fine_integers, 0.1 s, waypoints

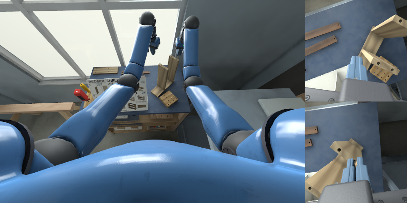R 753 -223 1183, 29 2 -96, 6 -100 0, 6. L 731 -33 1213, 28 -15 -95, -49 -87 -1, 0. Base. Head -2 62. Camera 96 -2 1677, 47 -2 -88, -4 -100 0
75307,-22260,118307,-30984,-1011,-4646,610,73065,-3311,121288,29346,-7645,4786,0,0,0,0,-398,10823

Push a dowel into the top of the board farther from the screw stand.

75389,-21545,118140,-31084,-990,-4200,0,72981,-3382,121339,29343,-7684,4757,10,-38,-17,2,-333,10792
